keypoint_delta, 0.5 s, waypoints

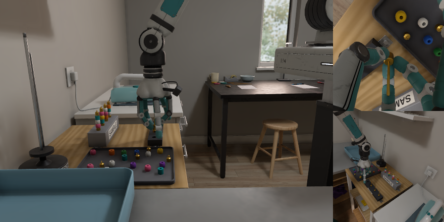R -41 232 758, 0 100 0, -99 0 15, 9, tips 0 -12 146, 89 -29 145, 8 10 146, -7 10 146, -94 -31 144. Base. Camera 313, 0 24 97, 100 2 0

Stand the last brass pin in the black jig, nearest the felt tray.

R492500550492501507510501497t500510494i501500500m494493495r506492494l500500500 B500500500
